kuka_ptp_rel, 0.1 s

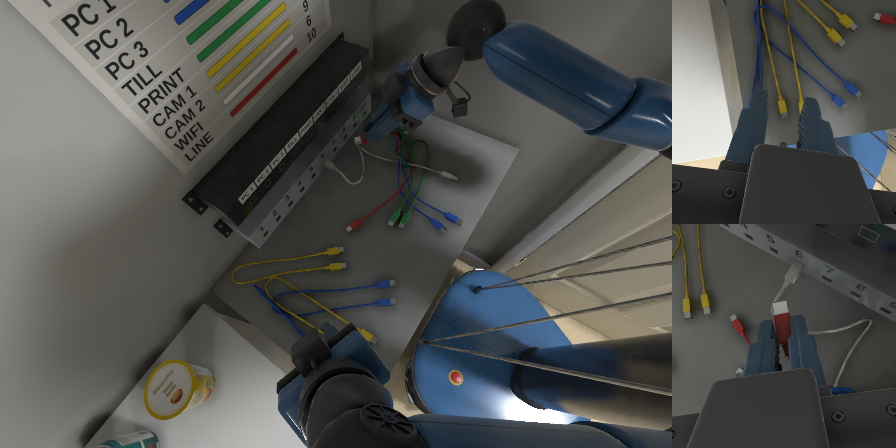R joints -8 -1 110 21 -74 -31, 533 -75 1005, 50 41 -76, 64 -77 1, 13. L joints 28 -15 139 21 -101 -38, 384 288 1056, 46 -15 -87, -31 -95 0, 28. Torso joints 804. Base. Camera 308 269 1464, 34 -29 -90, -81 -57 -13

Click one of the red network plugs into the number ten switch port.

R: PTP_REL {A1 2.37, A2 -1.13, A3 1.68, A4 -1.14, A5 0.18, A6 1.54}
R: GRIP(0.0)
L: PTP_REL {A1 0.01, A2 0.05, A3 -0.07, A4 0.00, A5 0.00, A6 -0.01}
